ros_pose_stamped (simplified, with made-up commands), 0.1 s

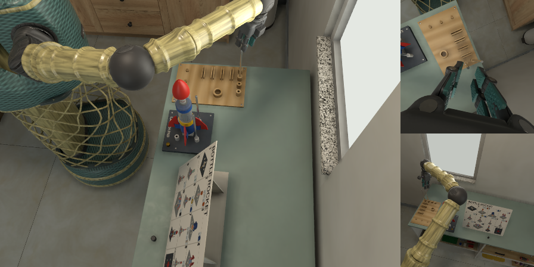R 828 -221 248, -12 17 -98, 83 56 -1, 29. Base. Camera 577 -1100 1236, 2 47 -88, 99 -16 -6
pose: {position: {x: 0.8282, y: -0.2206, z: 0.2476}, orientation: {x: -0.469, y: -0.877, z: -0.046, w: 0.093}}
gripper: {position: 0.0289}
base: {forward: 0.0000, left: 0.0000, turn_left: 0.000}

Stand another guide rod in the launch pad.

pose: {position: {x: 0.8276, y: -0.2208, z: 0.2422}, orientation: {x: -0.468, y: -0.878, z: -0.048, w: 0.091}}
base: {forward: 0.0001, left: 0.0000, turn_left: 0.000}
